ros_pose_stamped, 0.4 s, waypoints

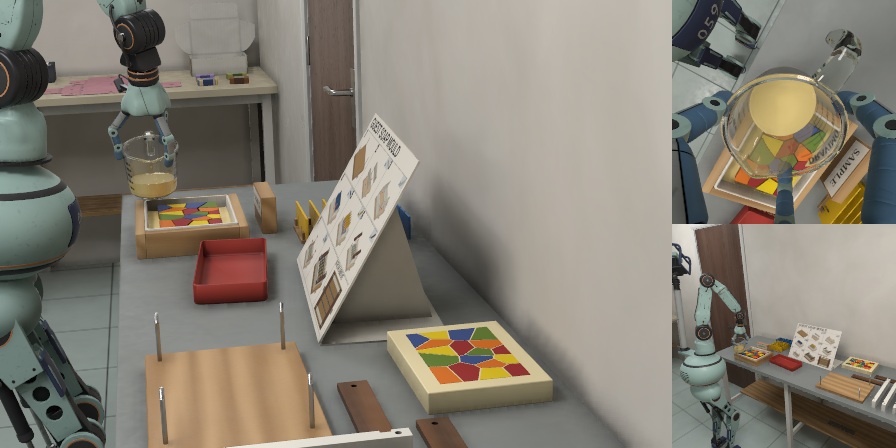R 248 -85 161, 2 26 -97, 100 -1 2, 103, tips 0 -59 147, 51 31 147, -51 31 146. Base. Camera 129 -2298 586, 21 94 -26, 97 -23 -3
pose: {position: {x: 0.2478, y: -0.0846, z: 0.1609}, orientation: {x: -0.703, y: -0.700, z: -0.100, w: 0.084}}
gripper: {position: 0.1030}
thumb: {thumb_x: 0.0000, thumb_y: -0.0591, thumb_z: 0.1467}
index: {index_x: 0.0513, index_y: 0.0306, index_z: 0.1467}
middle: {middle_x: -0.0510, middle_y: 0.0309, middle_z: 0.1465}
base: {forward: 0.0000, left: 0.0000, turn_left: 0.000}

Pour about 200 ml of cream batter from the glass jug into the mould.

pose: {position: {x: 0.2895, y: -0.0694, z: 0.1830}, orientation: {x: -0.709, y: -0.695, z: -0.091, w: 0.078}}
gripper: {position: 0.0879}
thumb: {thumb_x: -0.0010, thumb_y: -0.0355, thumb_z: 0.1448}
index: {index_x: 0.0155, index_y: 0.0111, index_z: 0.1397}
middle: {middle_x: -0.0137, middle_y: 0.0133, middle_z: 0.1404}
base: {forward: 0.0000, left: -0.0002, turn_left: 0.000}
